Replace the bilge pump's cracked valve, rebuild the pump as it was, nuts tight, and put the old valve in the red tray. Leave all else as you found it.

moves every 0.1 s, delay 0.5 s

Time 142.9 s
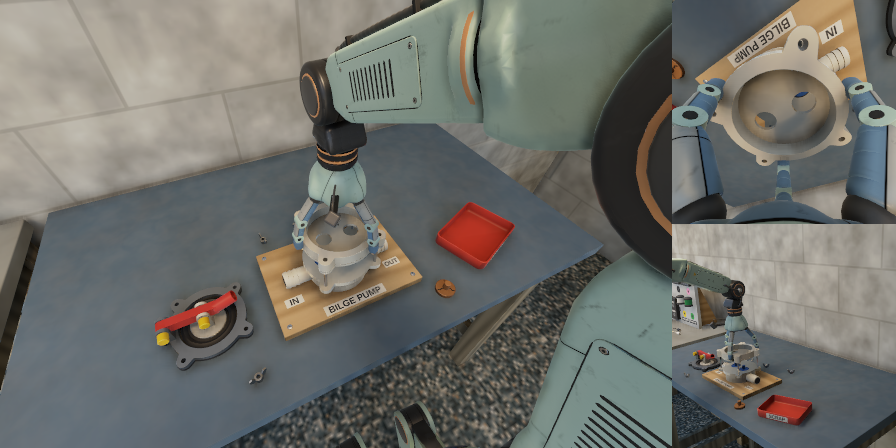C547 R501604342501600500417501556134t500425647i566536647m435536647e540512270

R500507500
hold
hold
hold
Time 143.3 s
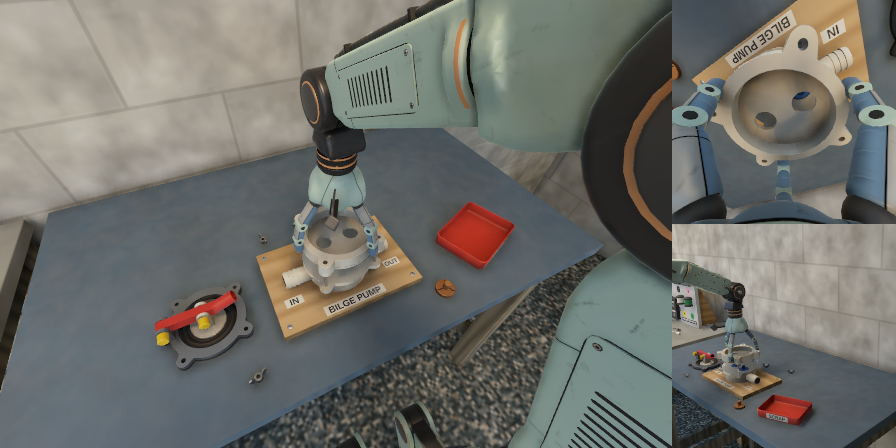C547 R501607342501600500417501556134t500425647i566536647m435536647e539512270

hold
R500510500
R500520500
R500521500t500513503m518487503
R500514500
R500507500
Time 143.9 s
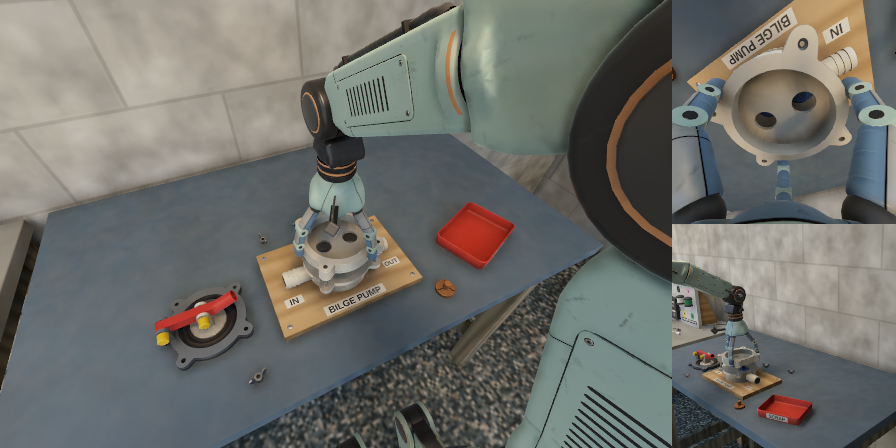C547 R501609342501600499417501556134t500425647i566536647m435536647e539512271

hold
hold
Ri483488503
hold
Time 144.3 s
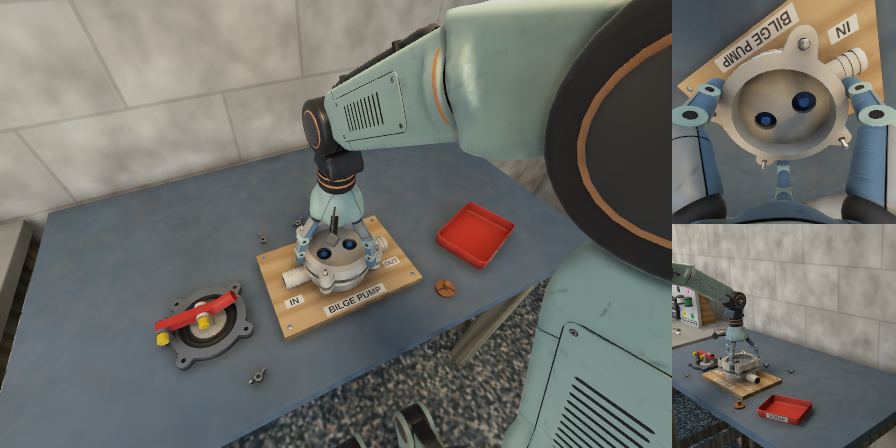C547 R501616342501600499417501556134t500424647i566536647m435536647e537513274

hold
R500501500t500507502i492494502m509494502
R500500500t500501500i500501500m500500501
R500491500t500498500i502501500m498501500
R499482499500499501500t500496500i503502500m497502500
R491477494500494501500t500490497i509505497m491506497
R481477489500488500500t500491496i508506496m492506496
R471483485500484500500i505505497m494505497
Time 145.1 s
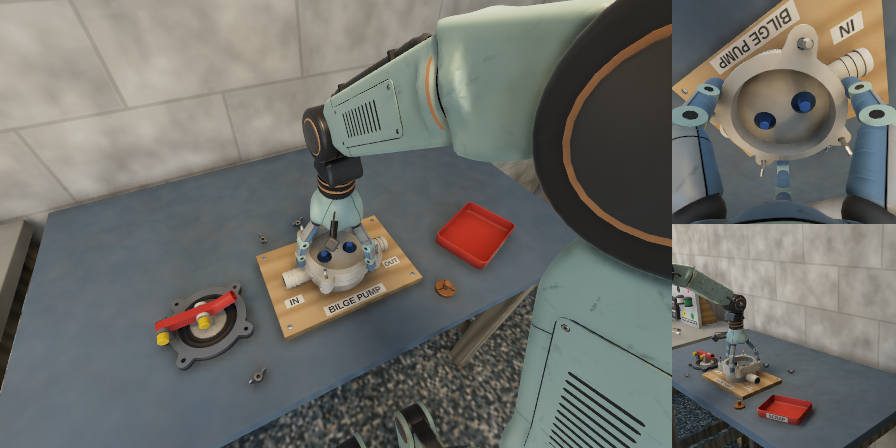C547 R501618342501600500417501556134t500423647i566536647m435535647e537514275

R464490482500482500500
R461495481500481500500
R461498481500481500500
R461500480500482501500
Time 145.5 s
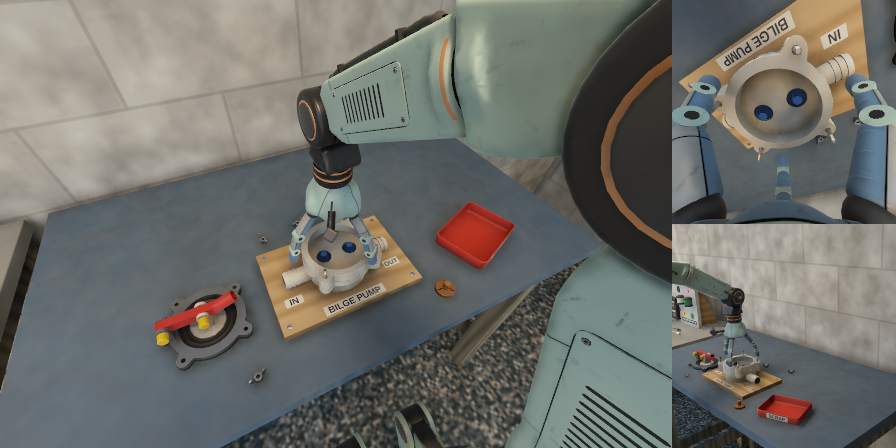C547 R498610340500600500414500551142t500415645i573540646m428540646e538513272

R462502480500482501500
R461504481500482501500
R461506481499482501500
R462507481499481500500
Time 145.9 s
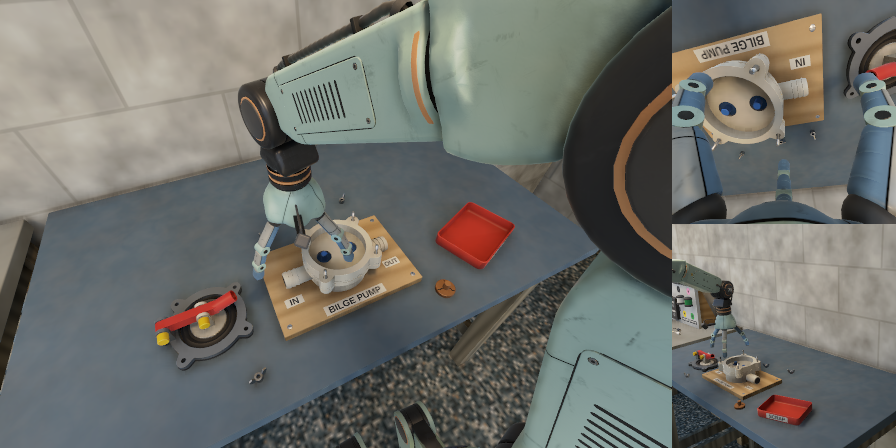C547 R482606333501600500403501525142t500412643i576543644m424544644e537512271

R462510480500481500500
R464514481500482501500
R467517483500483501500
R476518488500485501500
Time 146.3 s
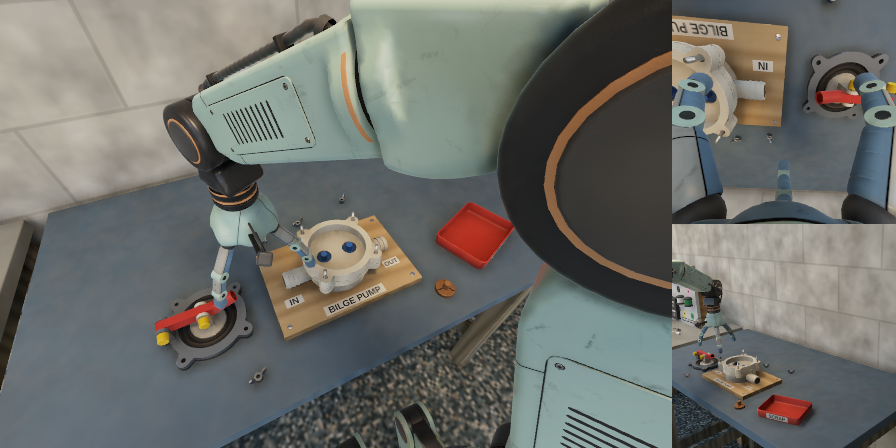C547 R465607324500600501400500498142t500412643i576543644m424544644e531514273

R486517493500489501500
R494511498500494501500
hold
hold
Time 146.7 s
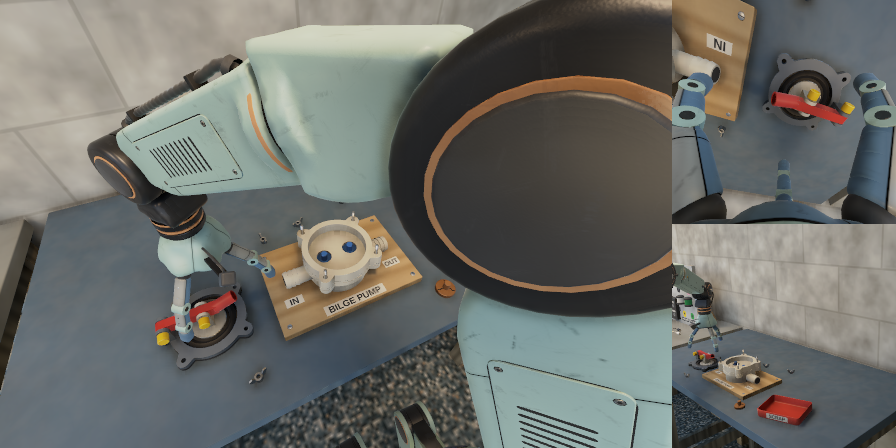C547 R449612315500600500405500470142t500412643i576543644m424544644e522518276

hold
hold
R500509500
R499520500
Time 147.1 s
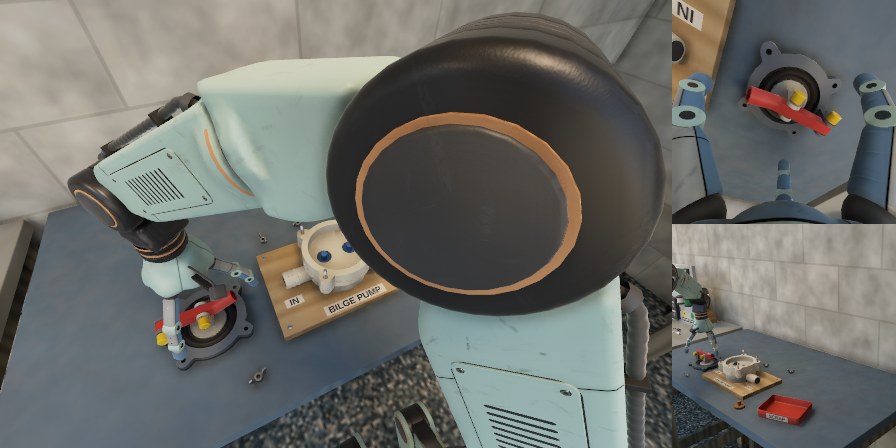C547 R443618313500600501410500456142t500412643i576543644m424544644e516521277

R498529500499501499500
R498533500
R499528501
R500520501
R501510500
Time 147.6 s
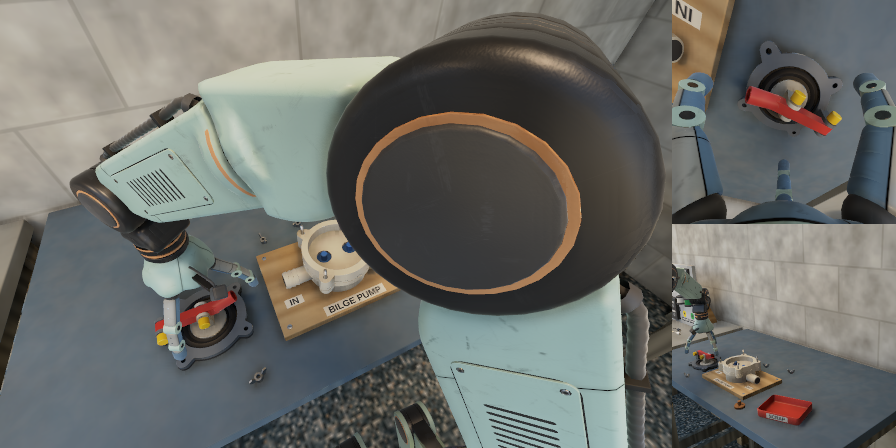C547 R443620313499600501410500457142t500412643i576543644m424544644e515521278

hold
R500500500
hold
Rt500507504i496498503m506497503
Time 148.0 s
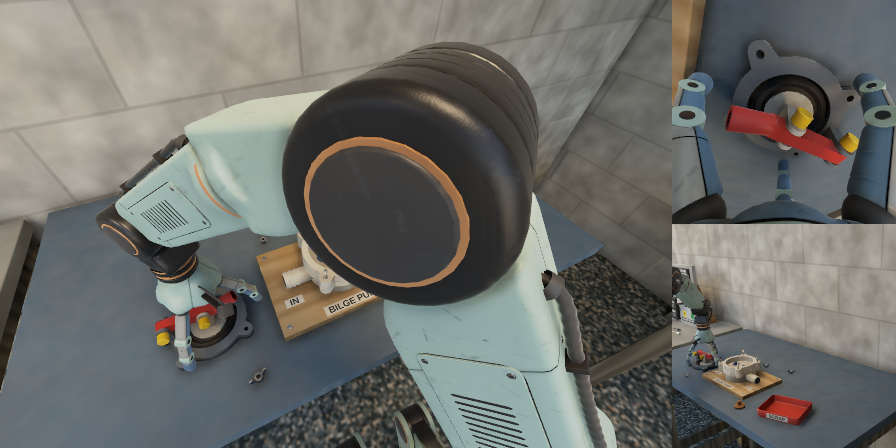C547 R443632313500600500410500457142t500412643i576543644m424544644e510524281

hold
Ri495497502
Rt500503500i494496501m504498501
Rt500502500m505497501
Rt500502500i495498500m505497500
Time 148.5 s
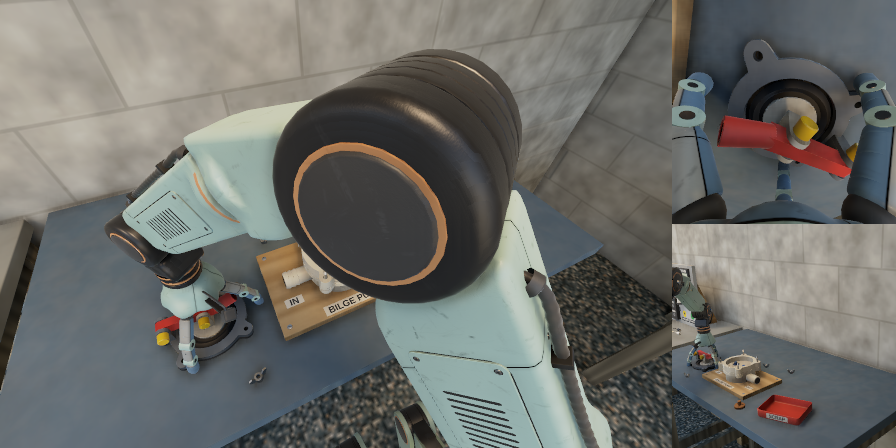C547 R443635313500600500410500457142t500412643i576543644m424544644e509525281

Rt500499500i497499501m503499501
Rt500504502i490495504m510495504
Rt500510503i481490505m518490506
Rt500515504i475487505m525487506
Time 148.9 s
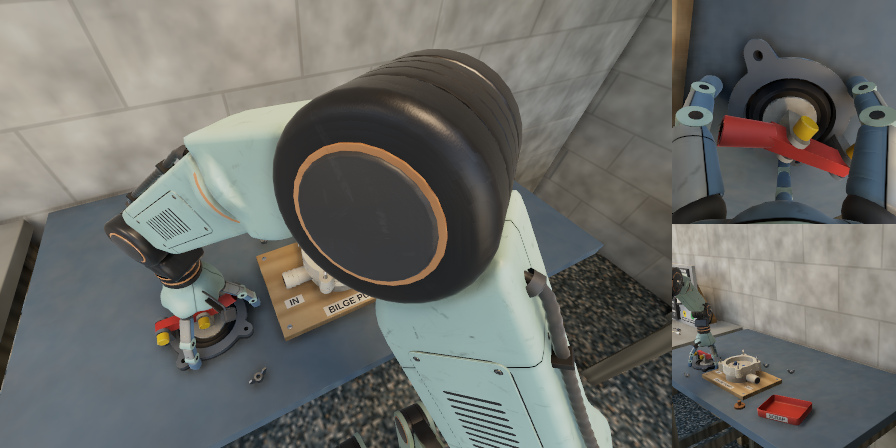C547 R443635313500600500410500457142t500420647i569539646m430540646e509525281

hold
hold
Ri476490504
hold
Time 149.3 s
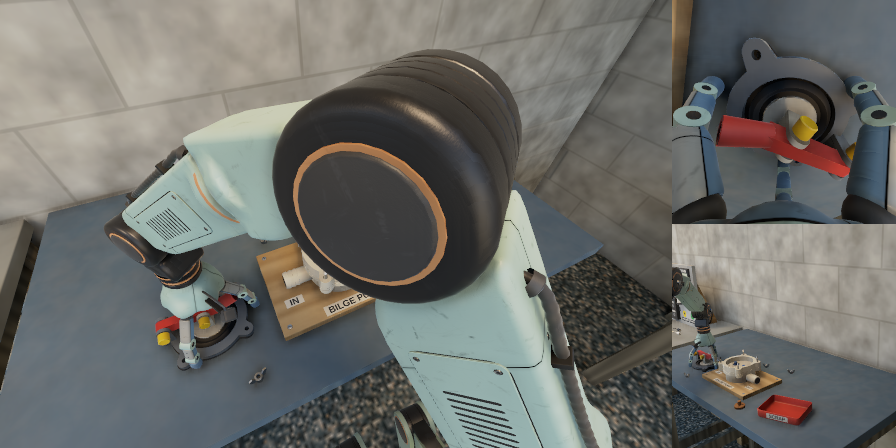C547 R443635313500600500410500457142t500421647i568538646m431539646e509525281

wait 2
R500501500500499500500
hold
R500499500500500500500
R500494500
R501485500
R504472501
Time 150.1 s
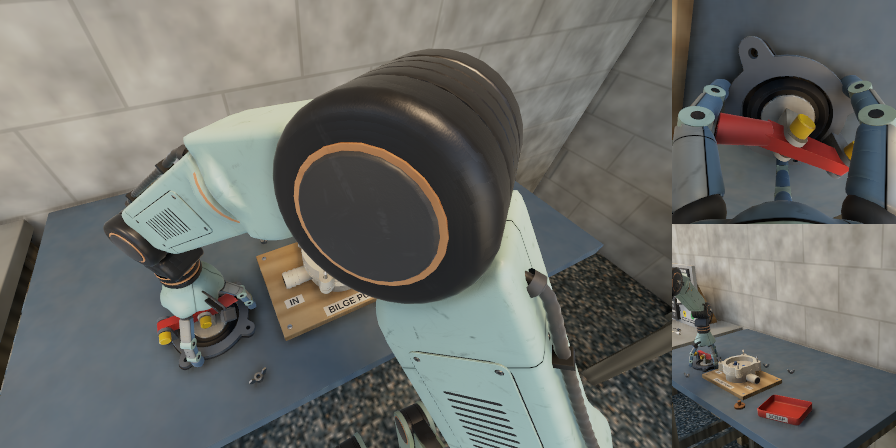C547 R443635313500600500410500457134t500428650i567535647m432536648e509525281

R508461504i476492504
R518455509
R528456514
R535461517
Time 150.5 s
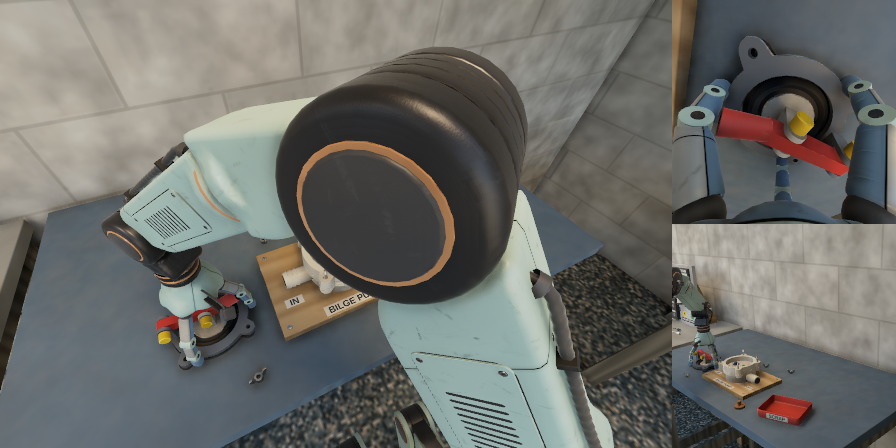C547 R443633313500600500410500457134t500427650i567535648m432536648e510525281

R539468518
R542473520
R544477521
R545481522500501500500
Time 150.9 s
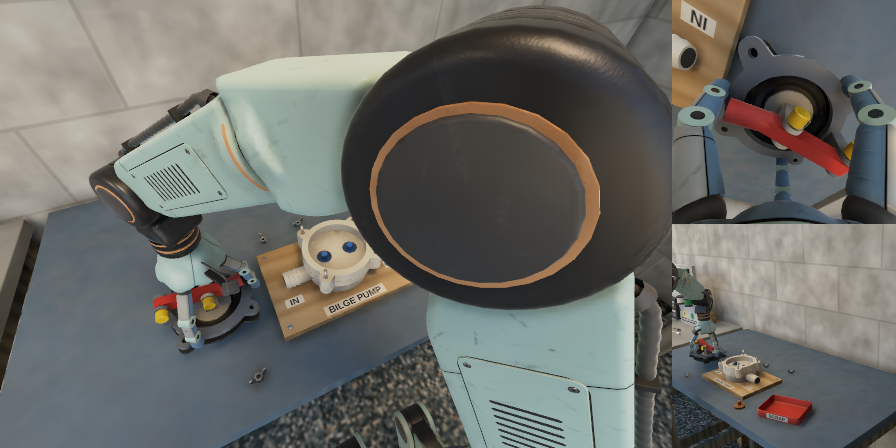C547 R449616316500600500410500457134t500427649i567535648m432536648e517520278

R546483523
R547487523
R547491523
R546496523
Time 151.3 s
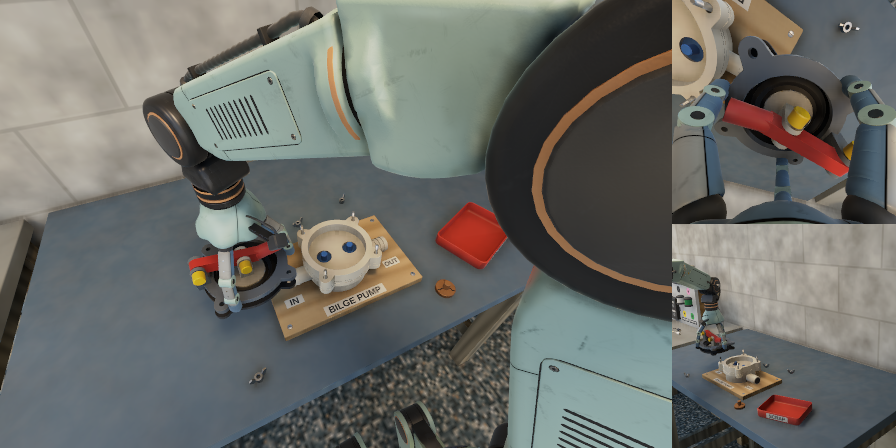C547 R466603324500600500410499457134t500427649i567535648m432536648e530514273

R542502521
R530509514
R514512507
R504508503i475492504m525492505
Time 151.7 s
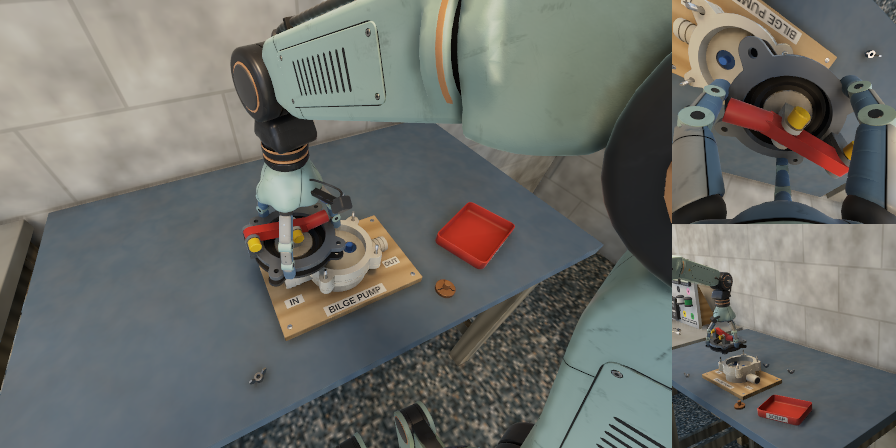C547 R486597334499600499409499458134t500427649i567535648m432536648e539512269

hold
hold
R500499499
hold
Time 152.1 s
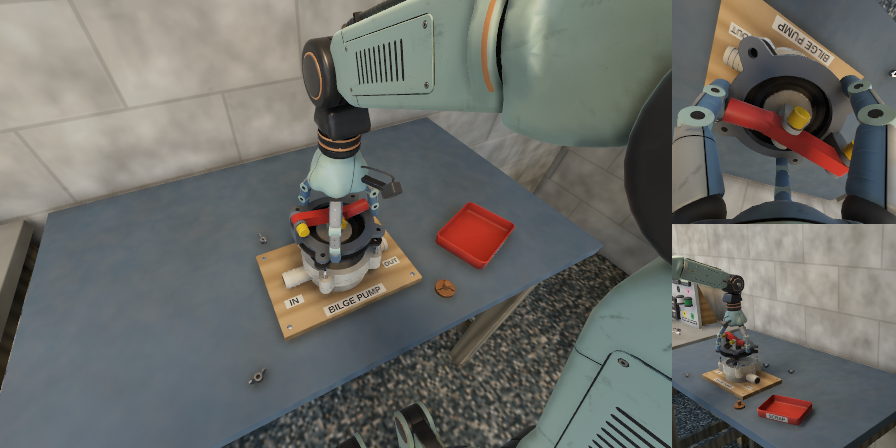C547 R502599341499600499409499458134t500427649i567535648m432535648e541511267

hold
R500499500
Ri475493504
hold
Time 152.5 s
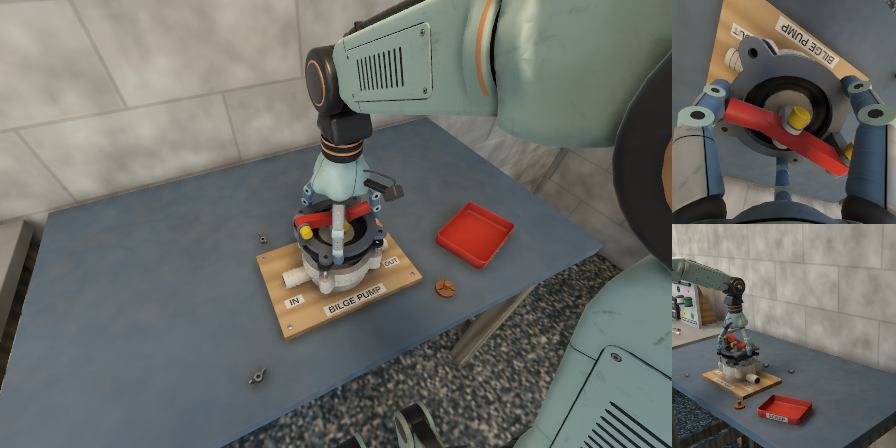C547 R502601342500600500409499458134t500427649i567535648m432536648e540511268

hold
R500502500
R500505501
R500505501
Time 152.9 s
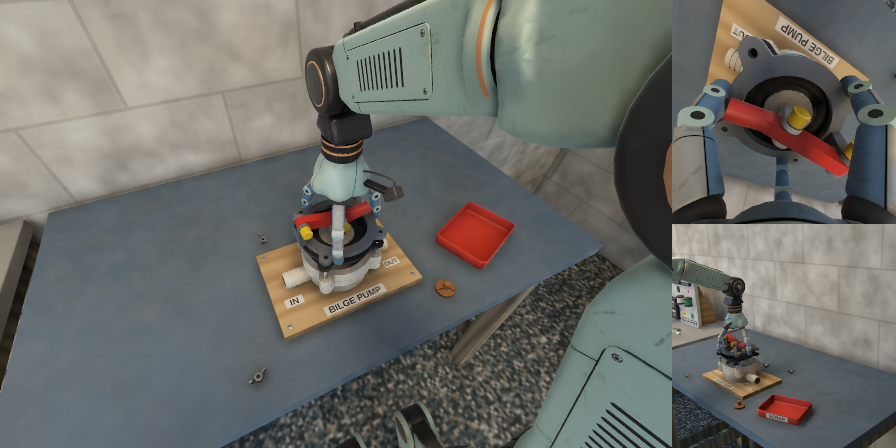C547 R502601342500600500409500458134t500427649i567535648m432536648e540511268

R500505501
R500506500m525492504
R501507500
R500507500
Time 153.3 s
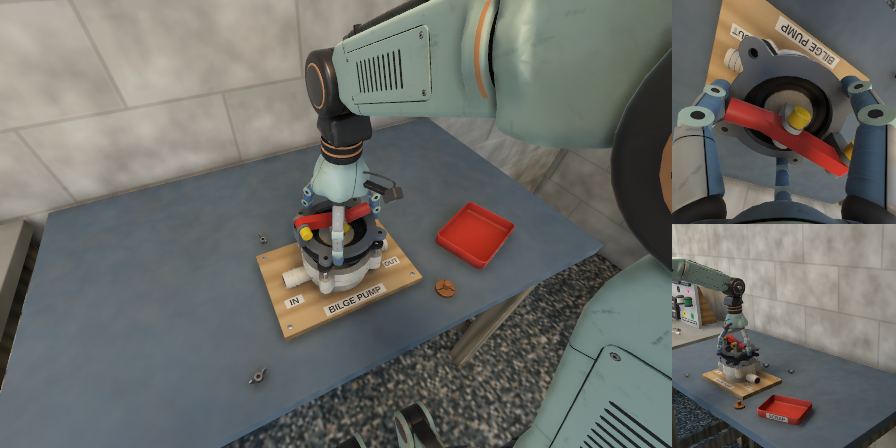C547 R502602342500600500409500458134t500427650i567535648m432536648e540511268

R500505500
R499503499
R498502499
R498503499
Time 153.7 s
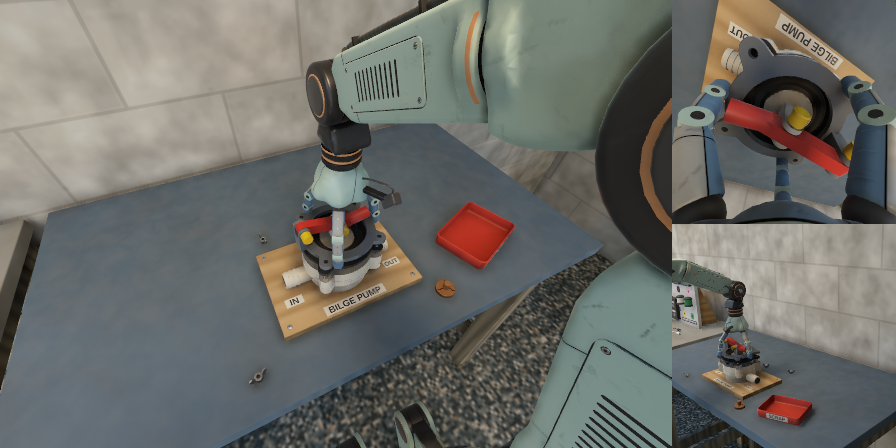C547 R502605342500600500409500458134t500427650i567535648m432536648e540512269

R499504500
R500503500
hold
hold
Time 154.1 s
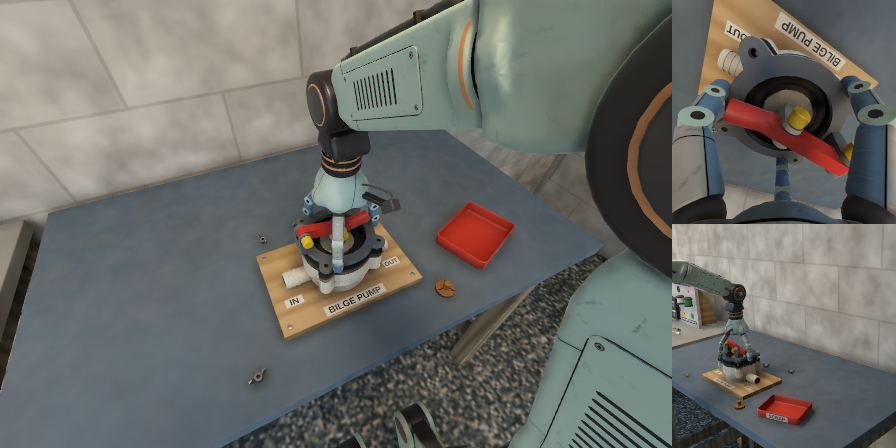C547 R502607342500600500409500458134t500427650i567535648m432536648e539512270

hold
hold
R500502500
R500506500
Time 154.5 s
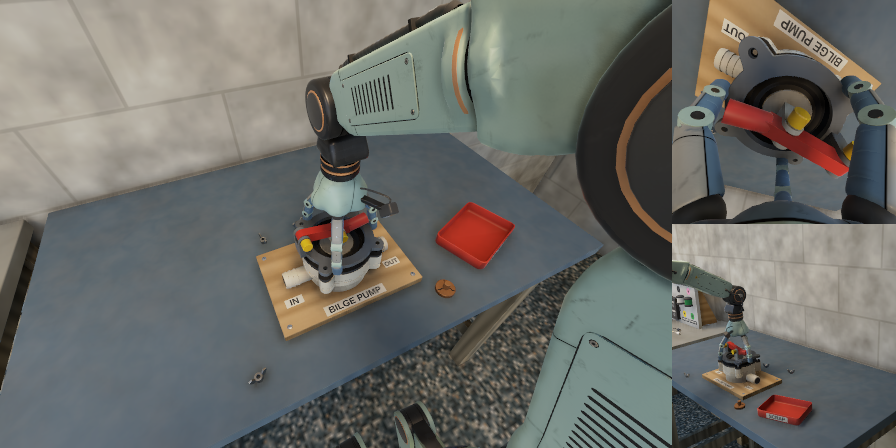C547 R502609342500600500409500458134t500427650i567535648m432536648e539512271

R500505499i474493504
hold
R500500499m525493504
R501500500
R501500501i475492504
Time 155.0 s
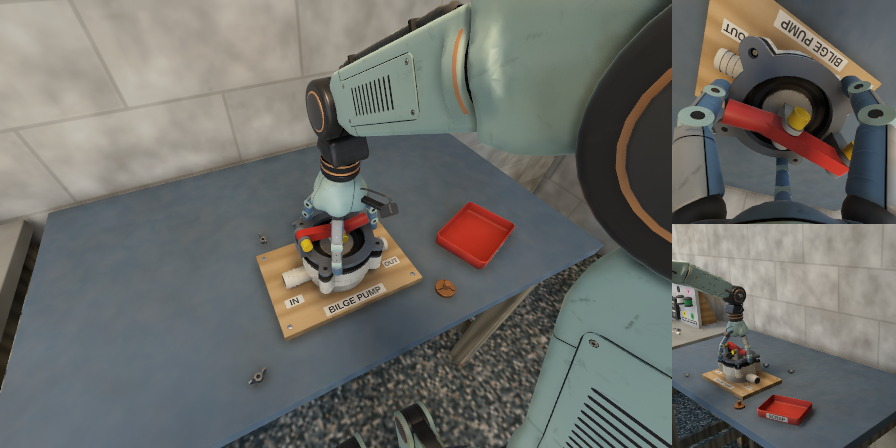C547 R502610342500600500409500458134t500427650i567535648m432536648e539512271

R500500502
R499501501
R499501500
R499502500
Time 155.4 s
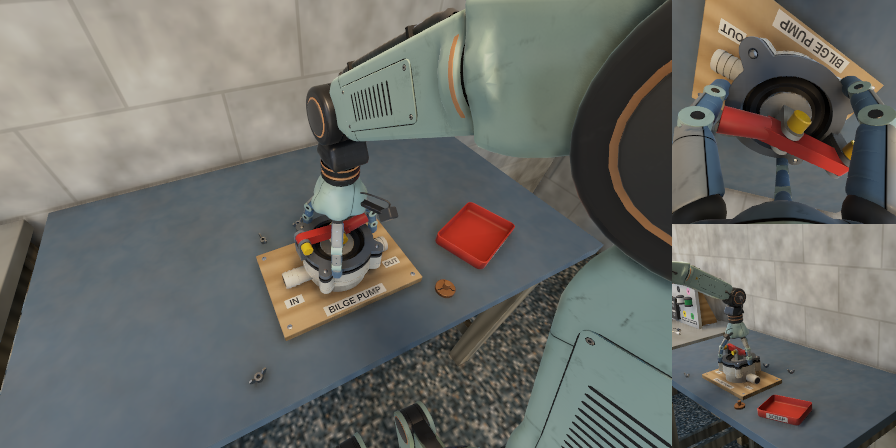C547 R502611342500600500409500458134t500427650i566535648m432536648e539512271

R500502500
hold
hold
R500500500
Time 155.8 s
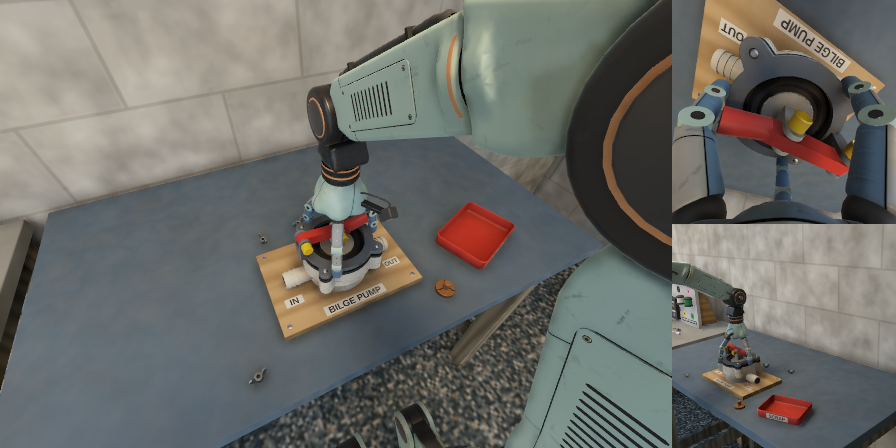C547 R502611342500600500409499458134t500428650i567536648m432536648e539512272

hold
hold
R500501500t500506501i481493504m518493504
Rt500502501i494498502m506498502
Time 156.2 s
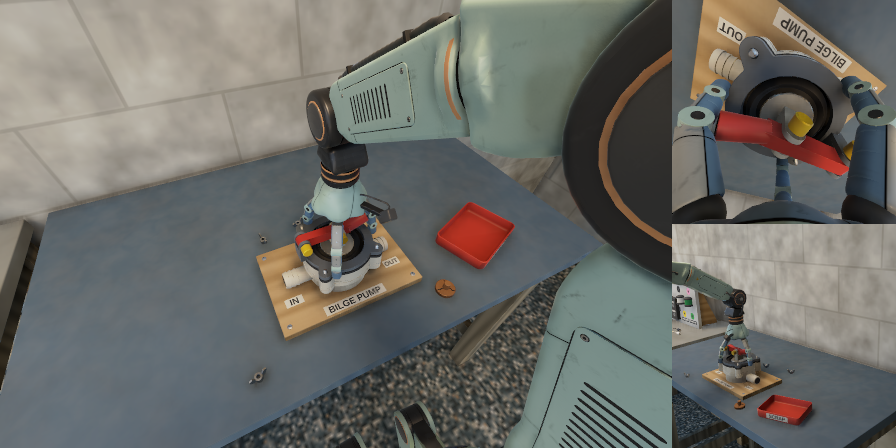C547 R502612342500600500409500458134t500428650i567535648m432536648e538513272

Rt500499500i501501500m499501500
R500499500t500497500i502502500m497502499
R500492499t500495499i504503499m496503498
R500484499t500488495i508507496m492507495
R500476500t500489495i506506496m494506496
R500473500t500492496m497504498
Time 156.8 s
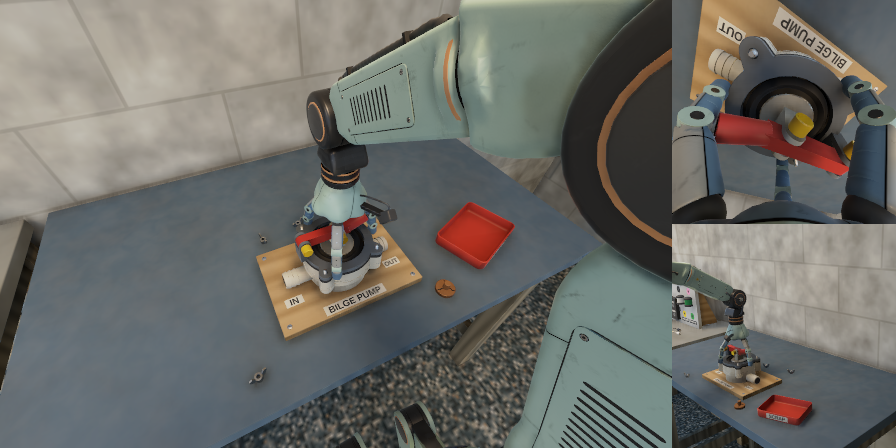C547 R502613342500600500409500458134t500427649i567535648m432536648e538513272

R500476500
R500482500
R500491500t500499499i500501500
hold
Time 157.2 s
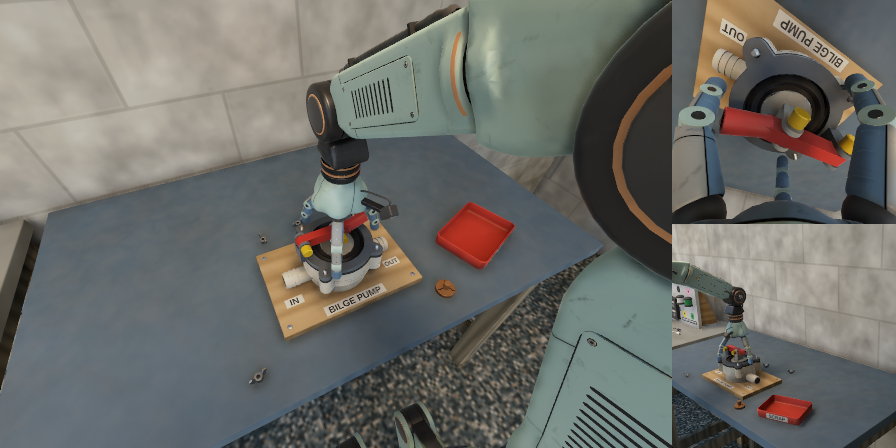C547 R502609342500600500409499458142t500420648i572539646m427540645e539512271

R500500500
hold
R500499501500501500500t500507503i495497503m506497503
R500497508500504500500t500513503i490494503m511494503
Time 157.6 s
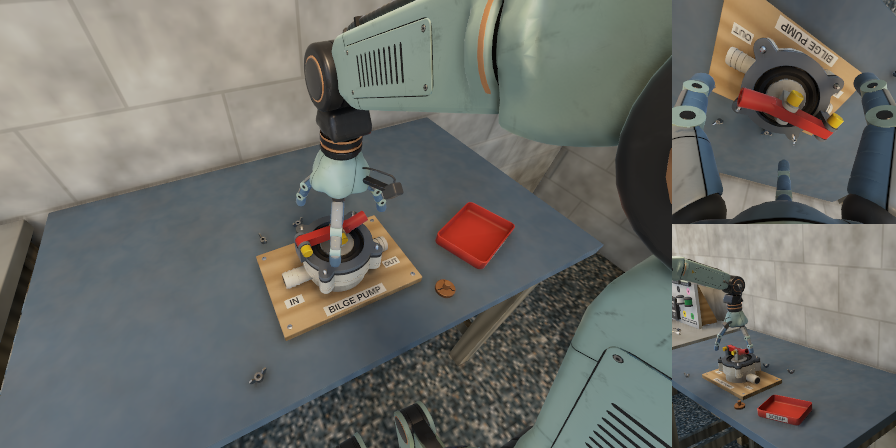C547 R502599342499600500409499458142t500413644i576543643m424544643e541511268

R501494516500506499500t500511503i490494503
R501496524500509499500i490494501m510494501
R501500528500510500500i489494500m511494500
R501503530501510500500t500502500i490494500m511494500
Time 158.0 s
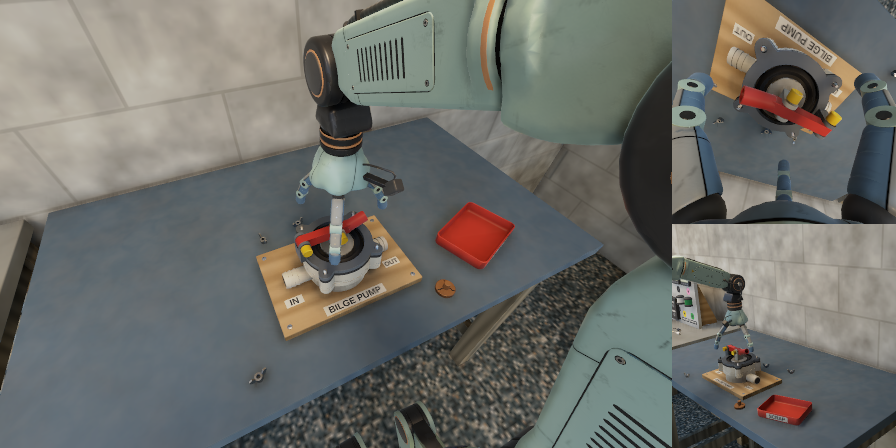C547 R502598342499600500409499458142t500412643i576544643m424544643e541511268

R501505530501510500500t500508500i490494500m511494500
R501506529500511500500t500510500i490494500m511494500
R502507529500511500500t500510500i490494500m511494500
R502509529501510500500t500509500i490494500m511494500
